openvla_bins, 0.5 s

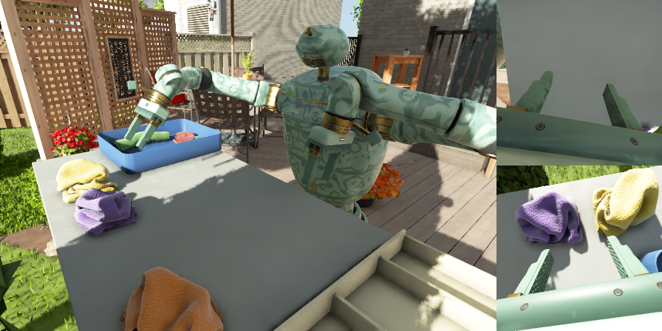R -334 -76 845, -49 87 -8, -68 -32 66, 75. L 164 28 679, -23 90 37, -74 9 -66, 70. Base. Camera 1232, 1 -92 -39

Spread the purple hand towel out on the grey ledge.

137 141 104 121 123 129 174 128 128 128 128 128 128 163 128 128 128
